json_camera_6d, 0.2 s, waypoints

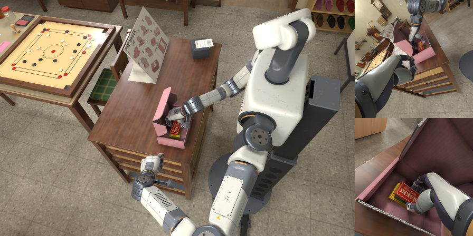R -8 39 1273, 7 53 84, -97 -16 19, 42, tips 15 16 124, 21 74 125, 4 73 125, -12 72 122, -28 70 109. L -86 225 1049, 10 38 92, -5 92 -38, 0, tips 33 -78 95, 29 -110 122, 5 -40 64, -10 -37 59, -22 -38 54. Base. Camera 1965, -7 -54 -84
{"right": {"position": [-0.008, 0.039, 1.273], "rotation": [-0.236, 0.832, -0.503, -0.969, -0.163, 0.186], "gripper": 0.042, "thumb": [0.015, 0.016, 0.124], "index": [0.021, 0.074, 0.125], "middle": [0.004, 0.073, 0.125], "ring": [-0.012, 0.072, 0.122], "little": [-0.028, 0.070, 0.109]}, "left": {"position": [-0.086, 0.225, 1.049], "rotation": [0.994, 0.010, -0.110, -0.051, 0.925, -0.377], "gripper": 0.000, "thumb": [0.033, -0.078, 0.095], "index": [0.029, -0.110, 0.122], "middle": [0.005, -0.040, 0.064], "ring": [-0.010, -0.037, 0.059], "little": [-0.022, -0.038, 0.054]}, "base": [0.000, 0.000, 0.000]}

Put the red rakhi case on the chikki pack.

{"right": {"position": [-0.008, 0.039, 1.273], "rotation": [-0.237, 0.831, -0.503, -0.969, -0.163, 0.186], "gripper": 0.050, "thumb": [0.015, 0.012, 0.124], "index": [0.021, 0.080, 0.125], "middle": [0.004, 0.079, 0.125], "ring": [-0.012, 0.078, 0.122], "little": [-0.028, 0.079, 0.109]}, "left": {"position": [-0.086, 0.226, 1.049], "rotation": [0.994, 0.010, -0.110, -0.051, 0.925, -0.377], "gripper": 0.000, "thumb": [0.033, -0.078, 0.096], "index": [0.030, -0.110, 0.121], "middle": [0.005, -0.040, 0.064], "ring": [-0.009, -0.037, 0.059], "little": [-0.022, -0.038, 0.054]}, "base": [0.000, 0.000, 0.000]}
